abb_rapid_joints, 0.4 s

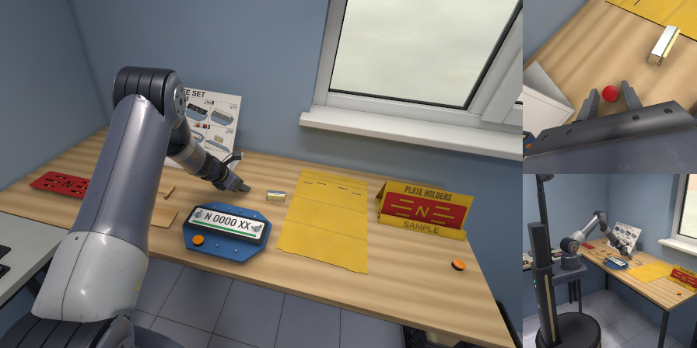R joints -10 66 72 -78 31 -68, 707 3 821, 58 -41 -71, -58 -81 -1, 43. Torso joints 515. Base. Camera 3 -216 1426, 78 17 -60, 25 -97 5
MoveAbsJ [-10.2,65.6,71.7,-77.8,30.9,-68.2], vmax, fine, tool0;
g_MoveTo 42.8;
Set_torso [514.6];
Set_base [0.0,0.0,0.0];

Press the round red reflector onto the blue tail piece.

MoveAbsJ [-10.3,65.7,71.7,-77.7,31.0,-68.2], vmax, fine, tool0;
g_MoveTo 4.6;
Set_base [0.0,-0.1,0.0];
